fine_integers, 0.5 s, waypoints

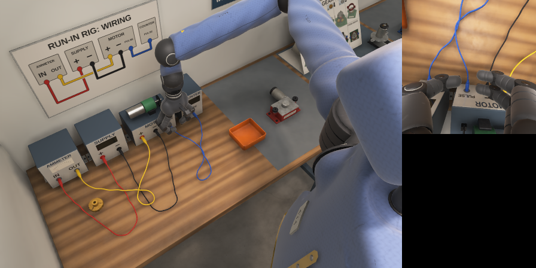R 619 -525 104, 2 -1 -100, 59 81 1, 28, tips 0 -26 159, 15 24 160, -15 24 160. Base. Camera 241 258 1142, 21 -58 -79, -95 -30 -3
61930,-52474,10394,9586,29649,30,2775,0,-2607,15864,1517,2398,15987,-1517,2437,16011,0,0,0

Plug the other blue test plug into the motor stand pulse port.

55610,-47297,18087,9618,29746,13,4888,0,-3707,15978,1517,3509,16095,-1517,3526,16118,9,-10,1
